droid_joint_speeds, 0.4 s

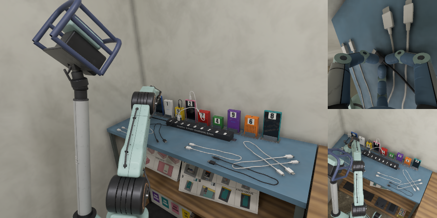R joints -36 37 57 28 75 85, 436 477 7, -31 47 -82, 46 -69 -57, 15, tips 0 -16 133, 13 7 132, -14 7 132. Torso joints 69. Base. Camera -293 -459 527, 69 64 -34, 65 -75 -11

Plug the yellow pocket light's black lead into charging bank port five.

[0.01, 0.00, 0.02, 0.00, -0.02, -0.01, 1.00, 0.000, 0.020, 0.002, -0.019, -0.010, 0.000, 0.017, -0.009, 0.000, 0.000, 0.000, 0.000, 0.000]
